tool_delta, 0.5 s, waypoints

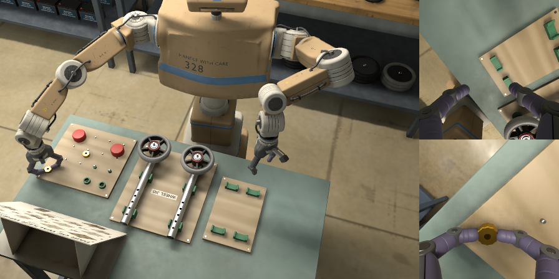R -594 1344 833, 0 100 0, 88 0 47, 20, tips 0 -20 129, 0 16 130. L 190 1172 753, 0 100 0, -73 0 -68, 57, tips 0 37 146, 0 -36 147. Base. Camera 1344, 1 81 59, 100 -1 0

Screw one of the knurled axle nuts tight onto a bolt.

R481539450500500481485t500517490i500475483 L500500500500500500501t500500500i500499500 B500500500
